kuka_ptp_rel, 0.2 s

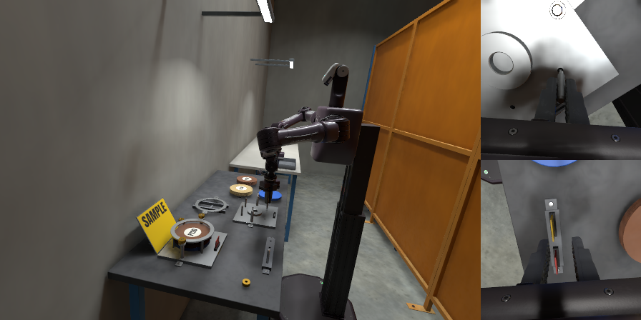R joints 109 75 -128 128 -71 -8 50, 337 -302 156, 0 0 -100, 100 0 0, 25. L joints 80 25 -112 110 -68 -17 129, 340 65 71, 0 0 -100, -71 -71 0, 9. Torso joints 864. Base. Camera 281 1320 624, 18 -95 -25, -98 -20 7

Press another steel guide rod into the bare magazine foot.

L: PTP_REL {A1 -0.43, A2 -0.08, A3 -0.28, A4 -0.51, A5 0.46, A6 -0.33, A7 -0.47}
L: GRIP(0.0)
